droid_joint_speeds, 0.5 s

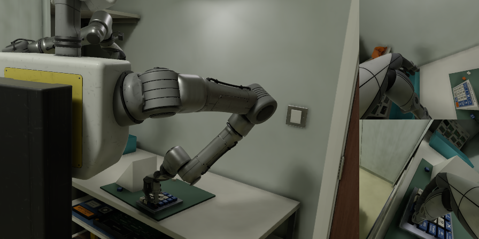R joints 76 49 -128 116 -18 -25 100, 450 -82 38, 0 1 -100, 48 88 1, 0, tips 19 46 121, 20 57 122, 7 47 72, -11 45 63. L joints 80 60 -46 128 71 -102 78, 589 160 493, 0 0 -100, -100 0 0, 104, tips 9 10 133, 25 -112 135, 6 -113 135, -11 -113 131. Torso joints 828. Base. Camera -667 -537 621, 93 30 -20, 32 -94 7

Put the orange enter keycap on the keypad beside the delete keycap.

[0.12, 0.11, 0.01, 0.00, 0.08, 0.16, -0.05, 0.87, -0.003, -0.037, 0.002, -0.004, 0.032, 0.004, 0.000, 0.002, 0.011, 0.000, -0.001, 0.016, 0.00, 0.01, 0.01, 0.02, 0.01, -0.01, 0.01, 0.00, 0.000, 0.000, 0.000, 0.000, 0.000, 0.000, 0.000, 0.000, 0.000, 0.000, 0.000, 0.000, 0.002, 0.000, 0.000, 0.000]
